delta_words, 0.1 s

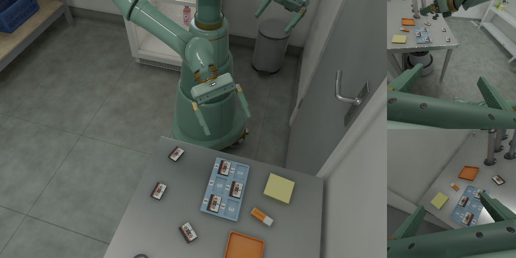R 84 602 475, 39 54 -74, -91 14 -38, 110. L 258 544 855, -62 51 -59, -70 -4 71, 110. Camera 1610, -1 80 60, 100 1 0

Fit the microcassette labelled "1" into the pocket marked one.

R left 14 up 4 near 19 tipnear 1 cw 4 tipleft 5 L right 0
